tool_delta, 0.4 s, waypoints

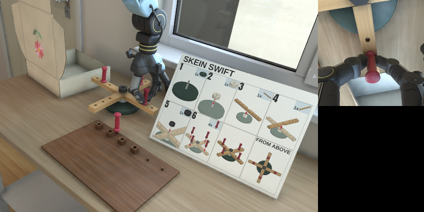R 3 478 870, 4 100 3, 73 -5 68, 8, tips 0 -17 174, 30 95 176, 0 15 177, -30 95 176. Camera 560, 6 50 86, 99 -11 0

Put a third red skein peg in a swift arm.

R501500496500500500492t500525487i500500500m500459476r500500500
